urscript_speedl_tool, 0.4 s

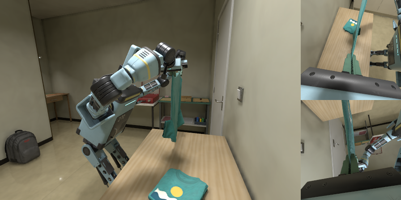R 135 24 833, 32 50 81, -94 6 33, 3. L 233 32 1120, -12 78 -61, -95 8 29, 3. Base. Camera 1346, 0 20 98, 100 2 0

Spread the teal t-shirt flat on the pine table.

speedl(in_tool([0.004, -0.046, 0.004, 0.19, 0.03, -0.14]), a=5) # right
rq_move(254) # right
speedl(in_tool([-0.003, -0.047, 0.006, 0.23, -0.04, 0.14]), a=5) # left
rq_move(255) # left
set_base([0.000, 0.000, 0.000])
